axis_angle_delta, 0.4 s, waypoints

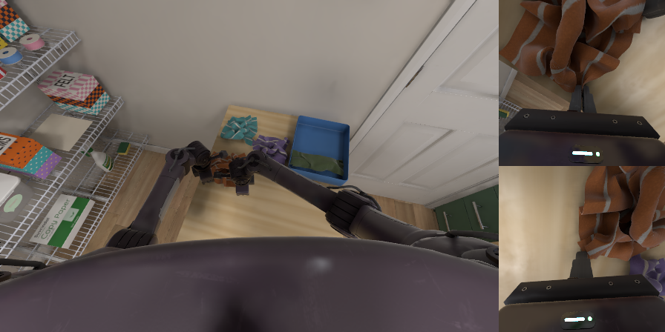R 459 7 774, 17 -4 -98, 99 -1 17, 0. L 498 158 774, 1 0 -100, -96 -29 0, 3. Base. Camera 121 -2 1554, 49 -2 -87, -4 -100 0

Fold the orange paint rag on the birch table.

right position: 0.0 0.0 0.0; rotation: 0.18 0.98 -0.01 1.7
left position: -0.1 0.0 -0.1; rotation: -0.31 0.65 0.69 0.5; gripper: 0.5
base: 0.0 0.0 0.0
